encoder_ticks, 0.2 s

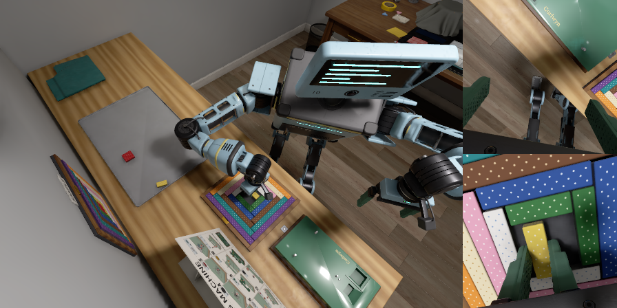R joints 108 47 -75 126 84 -99 19, 414 -188 32, -1 0 -100, 85 -53 0, 21. L joints 156 37 -92 95 -61 105 -118, 478 182 295, 0 0 -100, 0 -100 0, 110. Torso joints 321. Base. Camera 825 -191 948, -52 -12 -85, -26 96 3
3271,2587,1190,3484,3003,923,2264,21,3825,2468,999,3131,1352,3242,701,110,321,0,0,2048

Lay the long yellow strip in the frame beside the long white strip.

3260,2588,1184,3483,2988,932,2262,13,3825,2468,999,3131,1352,3242,701,110,321,0,0,2048
